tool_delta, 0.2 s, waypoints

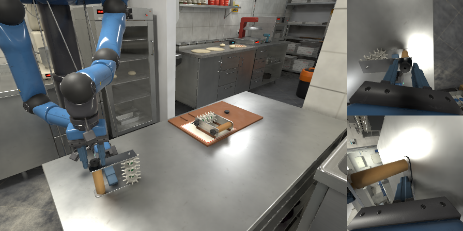R -199 491 496, 47 52 -72, -28 86 44, 0. L -229 383 464, 0 100 0, -96 0 -29, 37. Base. Camera 509, 0 45 89, 100 -1 0

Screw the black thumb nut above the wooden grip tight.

R500510506496500499501 L502499502499500460500 B500500500
